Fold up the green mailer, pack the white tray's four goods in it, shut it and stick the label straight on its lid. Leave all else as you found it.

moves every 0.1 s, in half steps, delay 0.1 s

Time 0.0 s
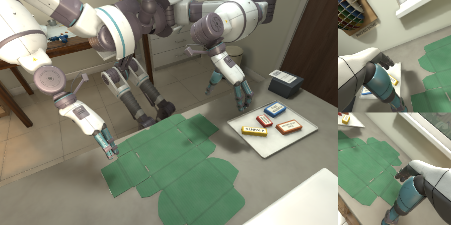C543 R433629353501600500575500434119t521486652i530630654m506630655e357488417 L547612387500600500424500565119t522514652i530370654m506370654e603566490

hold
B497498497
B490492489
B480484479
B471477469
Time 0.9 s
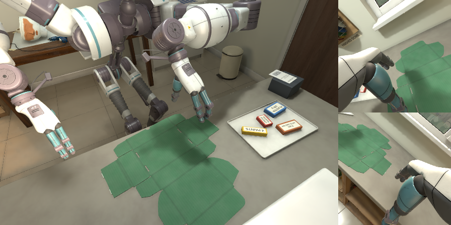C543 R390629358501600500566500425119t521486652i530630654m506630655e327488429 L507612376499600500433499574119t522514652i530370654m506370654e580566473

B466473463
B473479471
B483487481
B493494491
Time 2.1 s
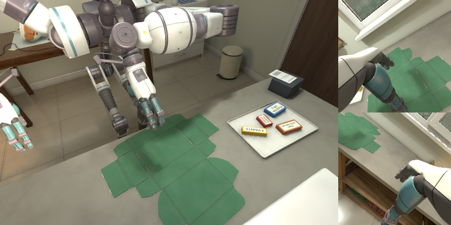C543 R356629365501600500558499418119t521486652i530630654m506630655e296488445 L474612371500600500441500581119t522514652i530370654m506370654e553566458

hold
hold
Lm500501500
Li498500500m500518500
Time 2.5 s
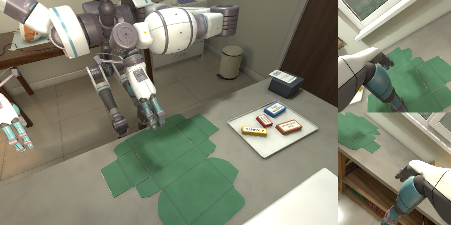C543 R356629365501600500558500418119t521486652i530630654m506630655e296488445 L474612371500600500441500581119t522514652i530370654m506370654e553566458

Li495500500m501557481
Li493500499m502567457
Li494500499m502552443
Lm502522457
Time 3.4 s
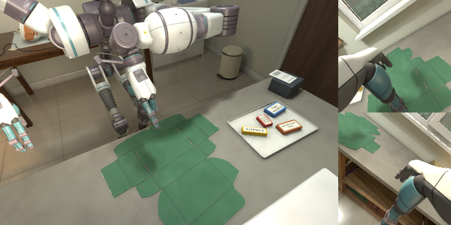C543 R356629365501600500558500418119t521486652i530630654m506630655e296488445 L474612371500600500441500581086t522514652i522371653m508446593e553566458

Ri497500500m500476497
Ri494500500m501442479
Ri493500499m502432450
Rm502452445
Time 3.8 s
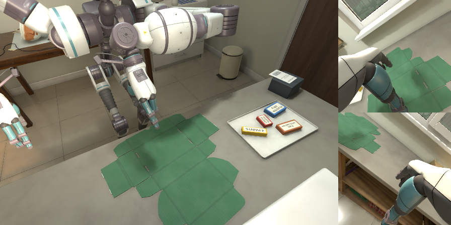C543 R356629365501600500558500418102t521486652i526629653m506587644e296488445 L474612371500600500441500581086t522514652i522371653m508446593e553566458

Rm502481461
Rm501496484
Rm500499495
hold
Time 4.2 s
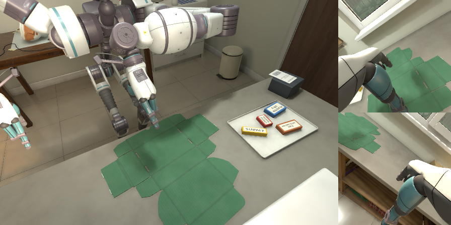C543 R356629365501600500558500418083t521486652i522626654m508555594e296488445 L474612371500600500441500581086t522514652i522371653m508446593e553566458

Rm500500499 L500498500
R500492500e498494502 L500490500e499522496
R500478500e497482503 L500478500e495538493
R500464500e495468503 L500466500e491536494
R500454500e497458503 L500454502e489522495
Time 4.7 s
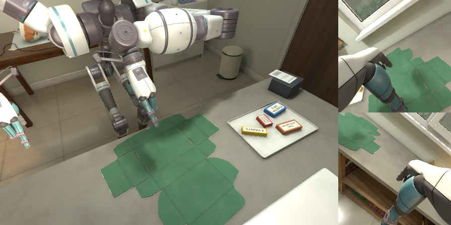C543 R356627365501600500557499418083t521486652i522626654m508555593e296487446 L474610371500600500442500581086t522514652i522371653m508446593e552570457

R500446500498500500500e506448508 L500444500e485512493
R500448500e511448507 L498446500e485506495
R500452500e507452504 L498452500e487496495
R500456500e502456500 L500458500498500498500e488490499
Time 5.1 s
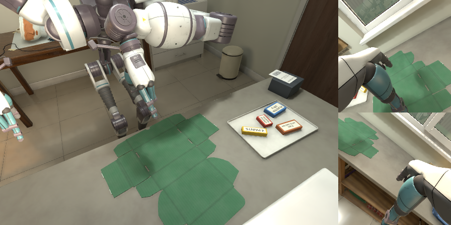C543 R356617365501600499558499418083t521486652i522626654m508555593e297477447 L474599371499600500442500581086t522514652i522371653m508446593e550573456

R500456500e498458500 L500458500e490488500
R500454500e500454500 L500454500e488486499
R500454500e500456500 L500452500e486484499
R500456498e498458500 L500456500e488484499
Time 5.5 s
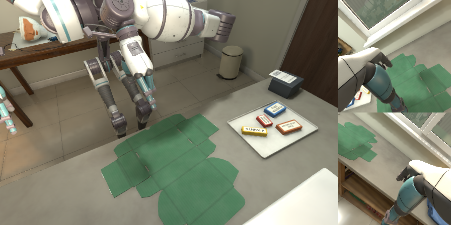C543 R356607365501600499557499418083t521486652i522626654m508555593e297468448 L474589371500600499442501581086t522514652i522371653m508446593e547570456

R500456500e500458500 L500456500e486486499
R500456500e500456500 L500456500e485488501
R500458500e494460499 L500460500e484488500
R500460500e495460495 L500462500e482492500
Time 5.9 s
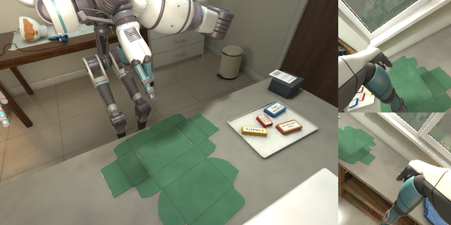C543 R356598365501600499557499418083t521486652i522626654m508555593e297458448 L474580371500600499442501581086t522514652i522371653m508446593e544567455

R500464500e489462493 L498464500e479500501
R500474500e476474486 L498476500502500500500e476506505
R500488500502500500500e480488487 Le477522503
R498500500 L500504498
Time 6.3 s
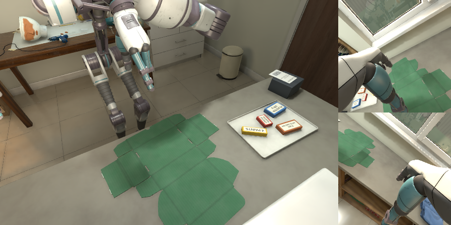C543 R356590365501600499557499418083t521486652i522626654m508555593e295451447 L474572371500600500442500581086t522514652i522371653m508446593e540567456

hold
L502496500
hold
hold
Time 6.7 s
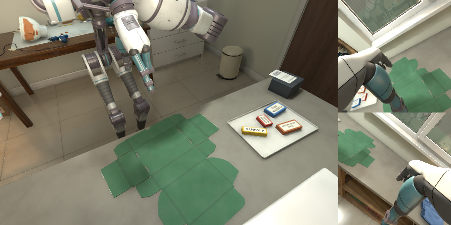C543 R356591365501600500557500418083t521486652i522625654m508555593e293451445 L474573371500600501442500581086t522514652i522371653m508446593e539569456

hold
hold
R500500498 L500500498500500502500
R499500494
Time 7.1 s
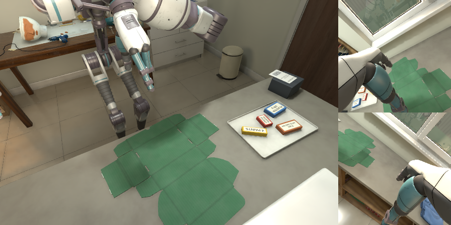C543 R356591365501600500557500418083t521486652i522625654m508555593e293451445 L474573371500600500442500581086t522514652i522371653m508446593e539569456

R498500489498500500500
R497502485
R494504482496498501500
R493506478496498501500
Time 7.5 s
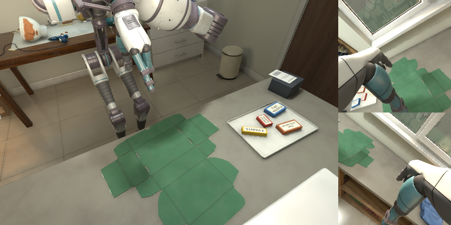C543 R356591363501600499557499418083t521486652i522625654m508555593e293452444 L474573371499600500442499581086t522514652i522371653m508446593e539570456

R494506474494500501500
R493508470494500501500e467536491
R493510466494498501500e464540486
R492512461494498501500e467542482
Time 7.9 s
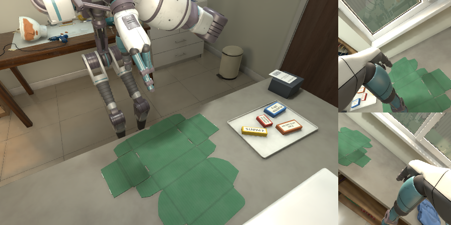C543 R354592358500600496558496419083t521486652i522625654m508555593e288457442 L474573371499600500442499581086t522514652i522371653m508446593e539570456

R491514459493500503500e465546482
R491518457495500503500e463552481
R494518456493498503500e462558479
R494520454e462562477
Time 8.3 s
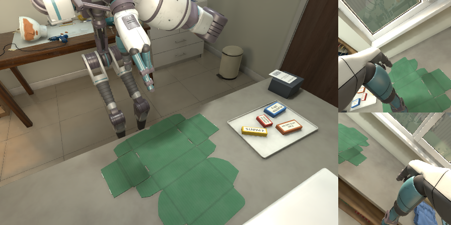C543 R353595349499600492559494419083t521486652i522625654m508555593e281466438 L474573371499600500442499581086t522514652i522371653m508446593e539570456

R495522452493498503500e463566475
R497526450495498503500e463572471
R499530449495496503500e466576468
R501532449495496503500e468580468 L500500500
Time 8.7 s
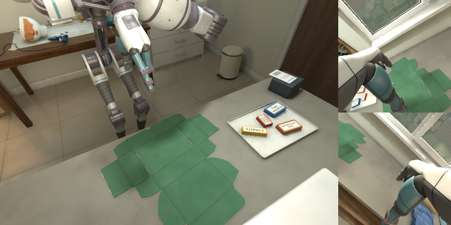C543 R352600340498599488560492421083t521486652i522625654m508555593e274479433 L474573371499600500442500581086t522514652i522371653m508446593e539570456

R505534450497496503500e471582467
R509536451499496504500e475586464
R513538452499494504500e480588461
R517542453499492504500e485590460
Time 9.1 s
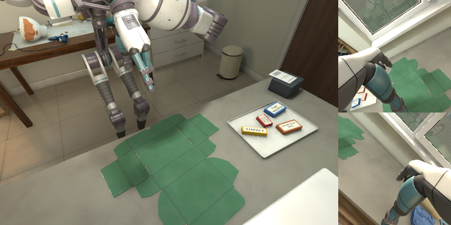C543 R353607329496599487563492423083t521486652i522625654m508555593e269495425 L474573371499600500442500581086t522514652i522371653m508446593e539570456

R523544454501492504500e491590457
R530546458501490504500e498592454
R536546459501490504500e504590454
R542544460503488503500e508588455
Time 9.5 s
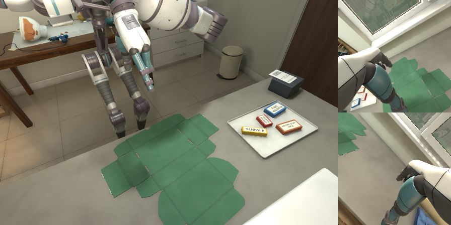C543 R357616320494599488568495427083t521486652i522625654m508555593e267514416 L474573371499600500442499581086t522514652i522371653m508446593e539570456

R549546466505486503500e517586451
R557542468505484503500e521586451
R562544471505482503500e530586449
R568540472504480501500
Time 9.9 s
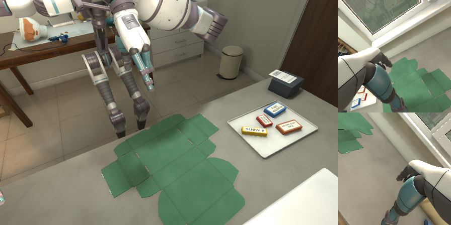C543 R367625313493599491575499434083t521486652i522625654m508555593e271532406 L474573371499600500442499581086t522514652i522371653m508446593e539570456

R572542479506480501500
R578536481506478499500
R584532484506476499500e550570452
R587528489504476499500
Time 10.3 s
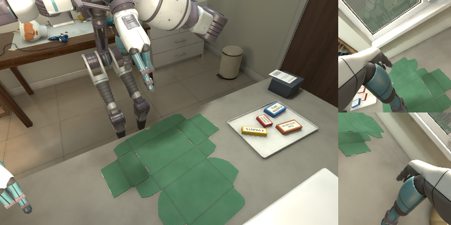C543 R382633308494600494584502446083t521486652i522625654m508555593e279549395 L474573371499600500442500581086t522514652i522371653m508446593e539570456

R590524492504476499500
R591522496505474497500
R593516498505472497500
R594512501505472495500
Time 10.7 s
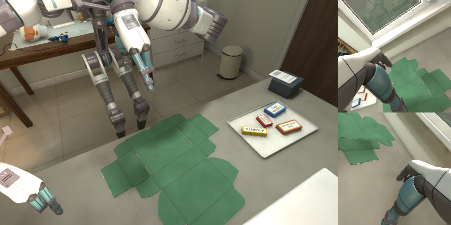C543 R400639306496600497592503462083t521486652i522625654m508555593e291562386 L474573371499600500442500581086t522514652i522371653m508446593e539570456

R595510505503474495500e568542462
R595506507503474495500e568534464
R592502511503472495500e569532466
R588500512501474494500e568532470
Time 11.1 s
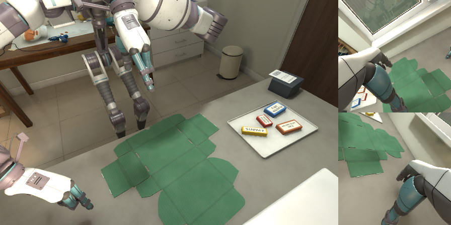C543 R420641307499600499598501481083t521486652i522625654m508555593e305572378 L474573371499600500442500581086t522514652i522371653m508446593e539570456

R585496513501474494500e565528474
R581494514501476494500e565524476
R578494516501476494500e563520477
R573490514499478494500
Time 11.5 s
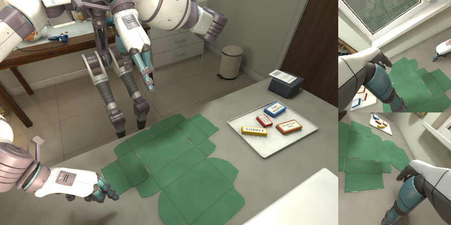C543 R438640310503600501600497500083t521486652i522625654m508555593e319578372 L474573371499600500442499581086t522514652i522371653m508446593e539570456

R568492517501478494500
R562488516501480494500
R558490517501482494500
R550490513499486494500e540504488
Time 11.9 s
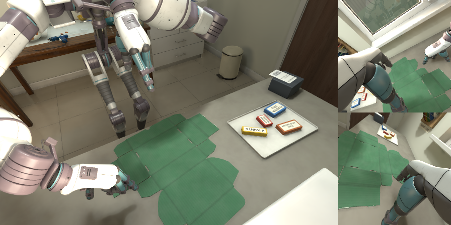C543 R452638314507600503598493516083t521486652i522625654m508555593e331581369 L474573371499600500442499581086t522514652i522371653m508446593e539570456

R544490512499488496500e535500489
R537490510499488496500e531500491
R530494511501490496500
R525494508500492498500
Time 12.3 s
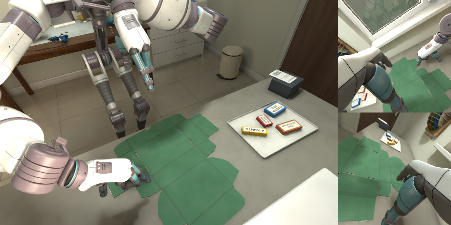C543 R462636317510599503596489525083t521486652i522625654m508555593e339582367 L474573371499600500442499581086t522514652i522371653m508446593e539570456

R517494506500494498500
R511498505
hold
hold
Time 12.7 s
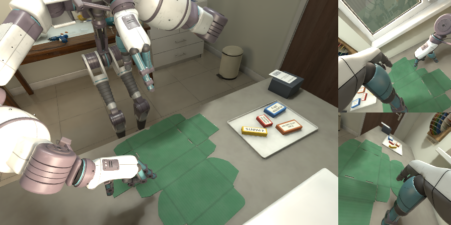C543 R466635318512599504595488530083t521486652i522625654m508555593e342583366 L474573371499600500442499581086t522514652i522371653m508446593e539570456

hold
R500506500i499499500 L504504499500502500500i500503501
R500536498t500503501i499496500 L529522500498514500500t500496501i500511502e538492539
R498566498498498500500t500507501i500493500 L555542500496530499500t500493501i500514502e565496574
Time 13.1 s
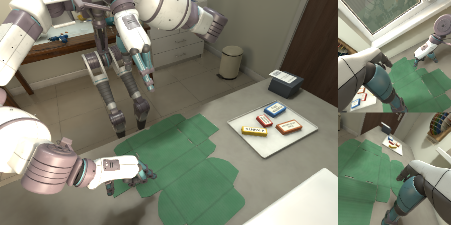C543 R466636318512599504595488529082t521486652i522623655m508555593e342583366 L474574371499600500443500582085t522514652i522372653m508446593e539570456

R500558500t500510501i500493499 L573554502496538501500t500490501i500514501e571514594
Rt500511501i500493499 L575556503496540501500t500490500i500512500e558532597
Rt500510500i500493499 L573554502496540501500t499490500i499511500e544546594
Rt500510500i500492500 L571554502494538501500t500489500i500511495e535550590
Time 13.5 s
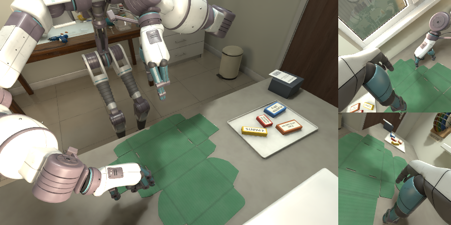C543 R466645318512599503594488530066t522498653i521613655m508555593e344587367 L488584371500600498466502594064t522502653i522390655m508446593e551572473

Rt500511500i500490496 L572558500493538503500t500489500i501511489
Rt500510499i501489491 L574556498493540503500t500490499i502510484
Rt500510493i502490485 L574556500496540501500t500490493i502509485
Rt502511487i503491485 L573556502496538501500t502488485i502509491
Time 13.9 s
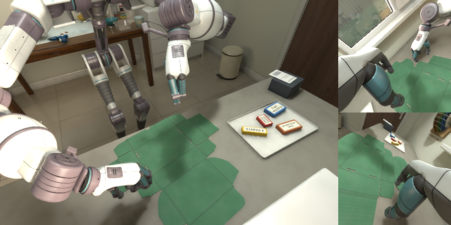C543 R466645318512599503594488530046t522511653i522599648m508555593e343587367 L503595371498600495493505600043t521489653i523405641m508446593e558580490

Rt502510483i502491489 L572556500496538501500t503489482i502509497
Ri502491495 L572556500494538501500t501491487i501510500
Rt500506492i501490499 L572556500494538501500t500492493i501510500
Rt500508496i501490500 L572554500496538501500t500491498i501505500
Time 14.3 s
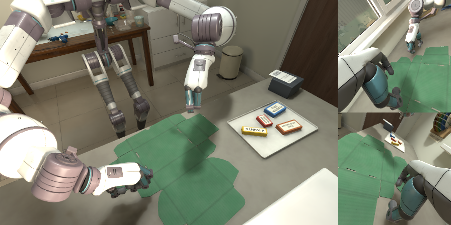C543 R466645318512599503594488530028t524523636i525587635m508555593e343587367 L517607371497600492521508597024t524475635i526417636m508446593e561583502

Rt500510498i500495500 L572556500496540501500t501492499i501505500
Rt501508499i501495500 L570558499496540501500t500494500
Rt500507500i500496500 L566568500496536501500t500493500
Rt500508500 L558578499496532499500t500501499i500502499
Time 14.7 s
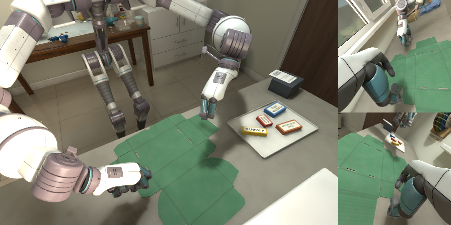C543 R466645318512599503594488530014t524533633i526579635m508554593e343587367 L532618371493599491547511588012t524466633i527423636m508446593e561586507

Rt500499499i500497499m500500499 L541586499498522500500t501495497i501508496m500500497
Rt501505497i502491496m500500497 L520588501498512500500t500501500i499500500m500500501e484528496
Rt500498500i500500501m501500500 L506592501t500497501i500498501m500500501e485530501
Rt500502501i500502501m500500501 L502584500500502498500t499500502i499496502
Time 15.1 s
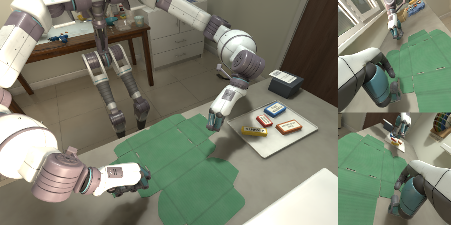C543 R466645318512599503594488530005t524538632i527572633m508554591e343587367 L539636371492599490558513580007t525463632i527426634m508446592e558592506

Rt500498501i499504501 L498556502t500495498i501504498m500500498
Rt501506498i501495497m500500498 Lt500498500i500499500m500500499
Rt500502500i500501500m500500501 L500500500m500500501
Rm500500501 Lt500500501m500500501
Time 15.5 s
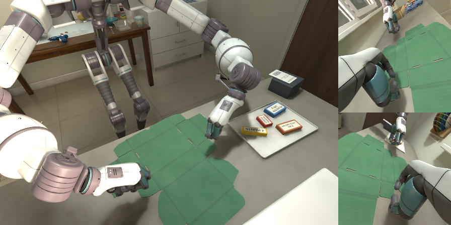C543 R466645318512599503594488530004t525539632i527573633m509554592e343587367 L539645371492599490559513580004t524460632i527425634m508446592e556597506

R500504500i499504502 L500504500
R502524500 L502522498
R502544500 L504542499
R503556503 L504554499
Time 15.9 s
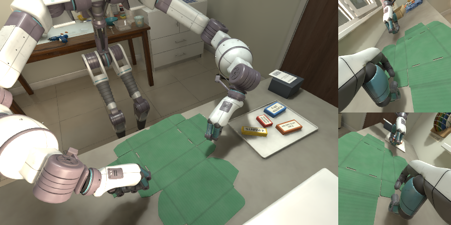C543 R466647318512599503594488530006t524539633i526577635m509554593e344588368 L539648371492599490559513580006t524460633i527423635m508446593e555597506

R502554502 L504552499500498500500
R502540502 L502540498
R500524500e504504501 L502524500
R500514500 L500514500
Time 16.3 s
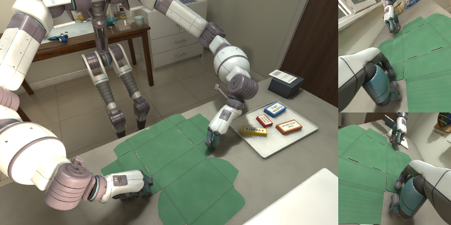C543 R466657318512599503594488530006t524539633i526577635m509554593e346592369 L540657370492599490558513580006t524460633i527423635m508446593e553601505

R498512500 L500514502
R500510502
hold
hold
R507506506 L491504494
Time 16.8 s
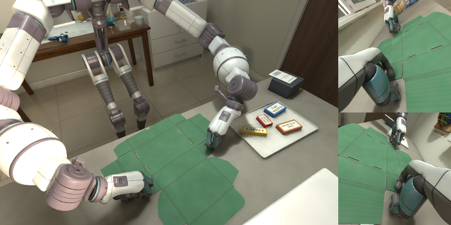C543 R466658318512599503595487530006t524539633i526577635m509554593e346592369 L540659371492599490558513580005t524460633i527423635m508446593e552602505

R514504511 L484502488i499500501
R517504514t500501501 L481502485t500501501e498496489
R516502512i500502502 L484502488
R511496507 L491496494
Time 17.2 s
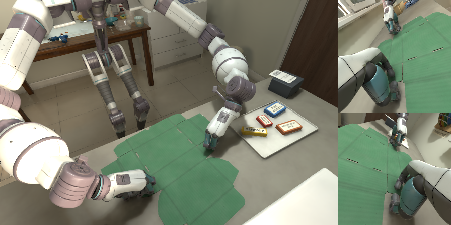C543 R468658320512599503595488530005t524540633i527576634m509554593e347593369 L538659369492599490558512580005t524460633i526424635m508446593e552602504

R505490503t500501500 L495490497
R503484503 L495482497
R503476503i500499499 L495472495t501497499
R509466506t501504498 L490464492t501496498
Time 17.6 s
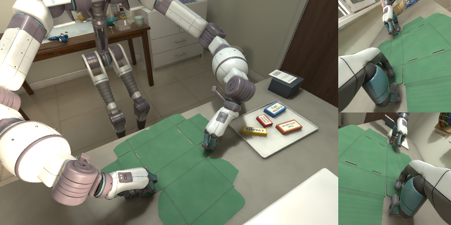C543 R470657320512599503594488530008t523538635i527578636m509554593e347592369 L537657368492599490558512580009t523463635i526423636m508446593e552601503

R516460512 L484460488t502495498
R525458518 L475458484t502494498
R532462522t502506498e510484490 L468462478t502493498
R541470528t502506498e516488491 L459468472t502493498
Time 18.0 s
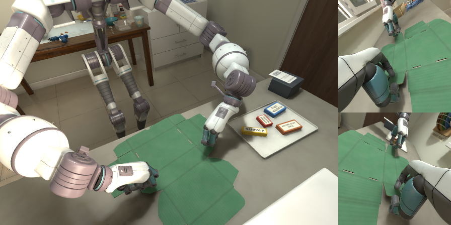C543 R472649322512599503595488530009t523537634i527577635m509554593e347590368 L535649367493599490558512580009t523464634i526423636m508446593e553599502

R546480531t502507498e520494492 L454478467t503492498
R550492534t502506499 L451490464
R550504534 L451502464
R548514533 L453512465t501501502e484504470
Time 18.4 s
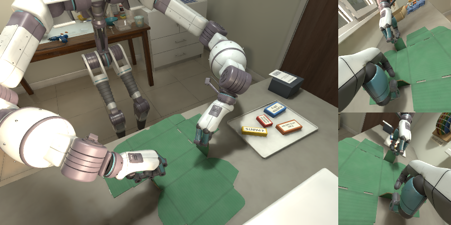C543 R480643328512599503594488531001t525544630i527577635m509554593e351588366 L526643361492599490558512580001t525455630i526423636m508446593e552597496

R544524531500500498500t500497503 L456522468498500500500t500503503e481508473
R535534524502504492500t499495504 L465530474493496505500t500505503e482522490
R527540518504508484500t499494504 L471538481488492510500t499506503e481536510
R517540514504510482500t499495502 L482538490485490511500t499504502
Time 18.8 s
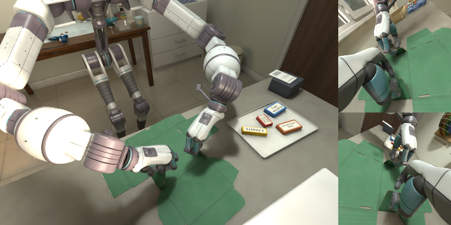C543 R488646334513599504595486529002t525543632i527577635m509554593e355591367 L518646355491599489558514581002t526456632i526423636m508446593e548599491

R508536508504510484500 L491536496486490509500t499504501
R500534502503510486500 L500534502488490506500t499503501
R495526497503508488500 L503528503490490506500
R493498494502506492500 L506498501491494504500i500501499
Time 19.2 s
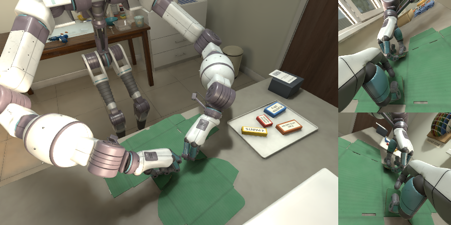C543 R491653336524597506594475522006t524540633i526578636m509554593e353598371 L515654353486597479551525582006t525460633i526422636m508446593e545607495

R497466497501502494500 L504466501493498503500
R500444500499500496500e486478491 L502442502496500501500
R498438502500498498500e489472487 L501438504498502502500
R492430498500496502500t500501499e491466484 L505432507502504500500t500499499
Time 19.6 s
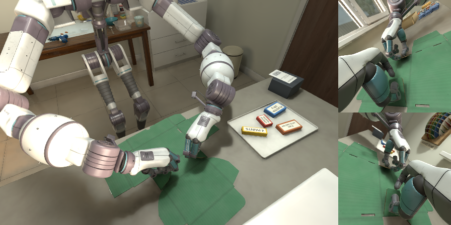C543 R491649336529596506593471520006t524539634i527577635m509554593e349598371 L516649353485595474548530583008t524462634i526423636m508446593e547607498

R484432498499492506500e489464485 L509430514505508497500
R452452495498490510500e472462488 L521452544510510494500
R417480496496488516500 L532480577514512491500t500499500
R397494495496486518500 L540496595515514489500t500499500
